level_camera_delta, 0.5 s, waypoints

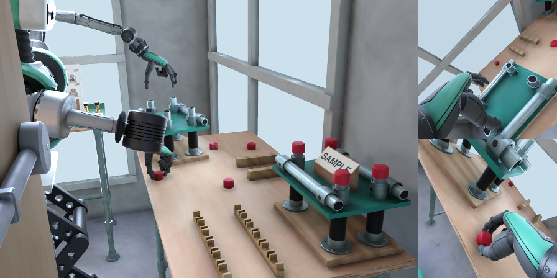R -193 547 1279, 0 100 0, 70 0 71, 30, tips 15 22 125, 24 67 126, 6 68 126, -10 40 66, -22 39 59. L -200 284 1548, 0 100 1, -99 0 -14, 87, tips 15 4 124, 24 -98 125, 6 -98 125, -10 -41 66, -21 -39 59. Base. Camera 566, -1 32 95, 100 3 0

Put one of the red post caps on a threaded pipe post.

R500500500500500500481t503532489i498483495m500486494r500500496l501501497 L500500500500500500501t500501501i500500500m500500500l500500500 B500500500
